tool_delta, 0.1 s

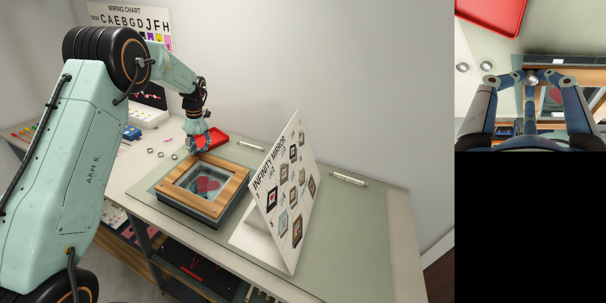R -105 511 674, 1 100 -1, 54 -1 -84, 20, tips 0 -18 147, 15 11 147, -15 8 146. Base. Camera 1445, 2 61 79, 100 -3 0

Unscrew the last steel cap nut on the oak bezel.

R500500499500501444485t500514494i481486489m518491490 B500500500
